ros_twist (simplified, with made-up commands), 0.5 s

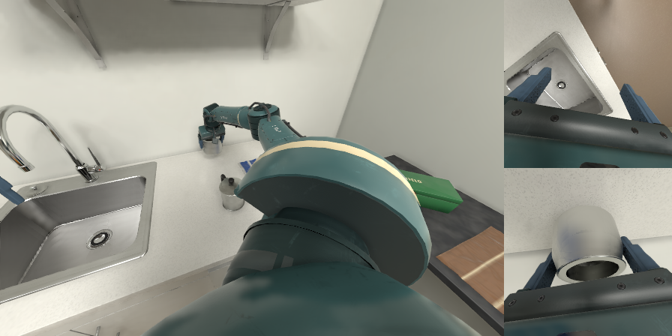R 561 -665 995, 37 -25 -90, 57 82 1, 94. L 481 -21 1233, 0 0 -100, 0 100 0, 110. Base. Head -65 39. Camera 66 -78 1434, 32 -71 -63, -91 -42 0

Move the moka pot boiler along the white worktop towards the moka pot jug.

right_twist: {linear: {x: 0.000, y: 0.000, z: 0.000}, angular: {x: 0.00, y: 0.00, z: 0.00}}
right_gripper: {position: 0.085}
left_twist: {linear: {x: 0.000, y: 0.000, z: 0.000}, angular: {x: 0.00, y: 0.00, z: 0.00}}
left_gripper: {position: 0.110}
cmd_vel: {linear: {x: -0.019, y: -0.012}, angular: {z: -0.059}}
head: {pan: 0.00, tilt: 0.00}
